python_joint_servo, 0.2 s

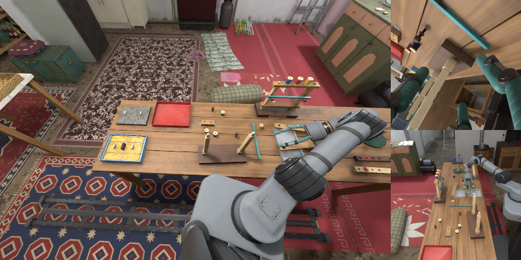R joints 33 5 72 61 -14 115 86, 489 -159 151, -29 73 -62, 4 -64 -77, 83. Torso joints 836. Base. Camera 4 190 855, 49 17 -86, 32 -95 0
arm.servo_j([0.568, 0.082, 1.260, 1.059, -0.246, 2.006, 1.500])
arm.gripper.move(0.083)
torso.move(0.836)
base.move(0.000, 0.000, 0.000)

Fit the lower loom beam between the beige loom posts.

arm.servo_j([0.587, 0.066, 1.257, 1.007, -0.258, 1.977, 1.381])
